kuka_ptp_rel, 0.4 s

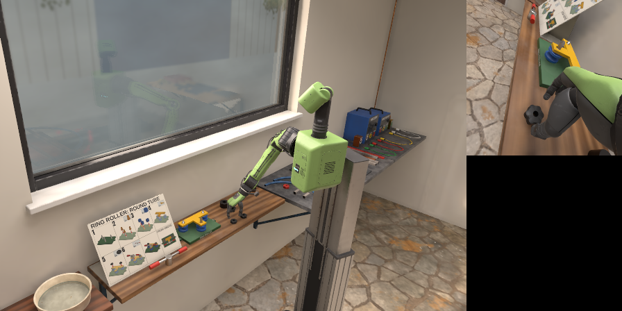R joints -53 57 91 -1 58, 205 -460 53, 0 0 -100, 100 -1 0, 35, tips 15 12 125, 15 81 126, 6 43 74, -10 40 66. Torso joints 926. Base. Camera 1047 1196 1243, -41 -82 -40, -90 42 5

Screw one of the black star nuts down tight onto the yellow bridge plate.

PTP_REL {A1 6.02, A2 -8.06, A3 -3.07, A4 -6.27, A5 0.16}
GRIP(35.4)
